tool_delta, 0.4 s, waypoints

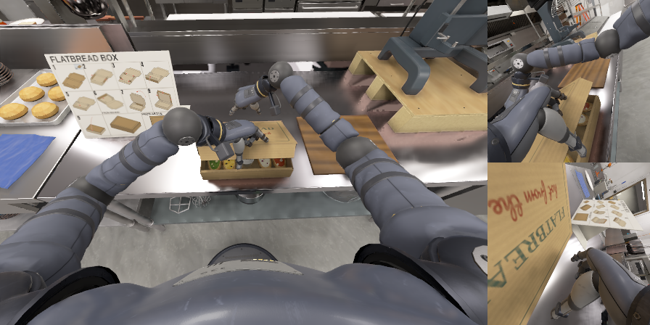R 5 462 544, -1 93 37, -100 0 -4, 72, tips 15 -13 123, 15 106 123, 6 44 74, -10 40 66, -21 39 60. L 27 390 290, 32 95 -2, -70 23 -67, 71, tips 15 12 123, 15 -104 124, 6 -43 74, -10 -40 66, -22 -40 59. Base. Head -4 57. Camera 538, 0 84 54, 100 0 0

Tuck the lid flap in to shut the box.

R507500510500500500501t500500500i500501500m500500500r500499500l501500500 L500504512500500500499t500500501i500498500m500500500r500500498l500500500 B500500500
